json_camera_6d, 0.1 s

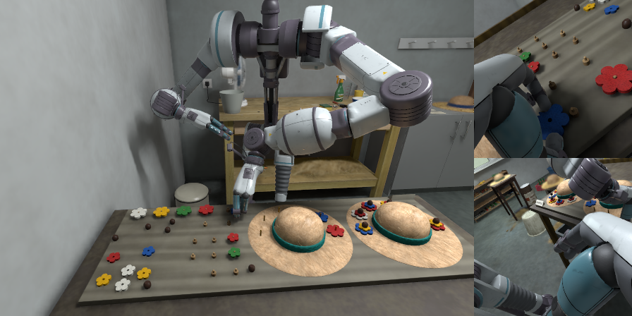R -83 -126 1097, 58 34 74, 65 35 -67, 119, tips 21 -14 152, 30 130 154, 6 130 155. L 6 186 853, -13 91 39, 15 -37 92, 22, tips 24 -28 133, 25 -87 135, 9 -54 84. Base. Camera 541, -1 -91 -41
{"right": {"position": [-0.083, -0.126, 1.097], "rotation": [0.488, -0.873, 0.018, 0.651, 0.350, -0.674], "gripper": 0.119, "thumb": [0.021, -0.014, 0.152], "index": [0.030, 0.130, 0.154], "middle": [0.006, 0.130, 0.155]}, "left": {"position": [0.006, 0.186, 0.853], "rotation": [-0.980, -0.180, 0.088, 0.151, -0.372, 0.916], "gripper": 0.022, "thumb": [0.024, -0.028, 0.133], "index": [0.025, -0.087, 0.135], "middle": [0.009, -0.054, 0.084]}, "base": [0.000, 0.000, 0.000]}

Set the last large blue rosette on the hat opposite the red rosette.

{"right": {"position": [-0.083, -0.126, 1.097], "rotation": [0.488, -0.873, 0.018, 0.651, 0.350, -0.674], "gripper": 0.119, "thumb": [0.021, -0.014, 0.152], "index": [0.030, 0.130, 0.154], "middle": [0.006, 0.130, 0.155]}, "left": {"position": [0.006, 0.170, 0.846], "rotation": [-0.980, -0.180, 0.088, 0.151, -0.372, 0.916], "gripper": 0.019, "thumb": [0.024, -0.030, 0.133], "index": [0.025, -0.086, 0.134], "middle": [0.009, -0.054, 0.083]}, "base": [0.000, 0.000, 0.000]}
